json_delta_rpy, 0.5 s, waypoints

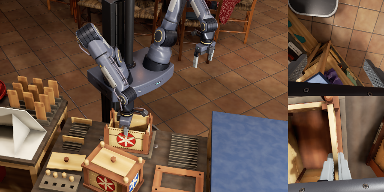R 401 -344 135, 0 0 -100, 66 -75 0, 7. L 332 240 282, 0 0 -100, 0 100 0, 110. Base. Camera 1396 -1118 1350, -59 52 -62, 63 77 4

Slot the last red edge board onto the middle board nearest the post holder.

{"right": {"position": {"x": 0.1, "y": -0.5, "z": -6.3}, "rotation": {"roll": 0.0, "pitch": -0.1, "yaw": 0.0}, "grip": 0.19}, "left": {"position": {"x": -0.2, "y": 0.0, "z": 0.0}}}
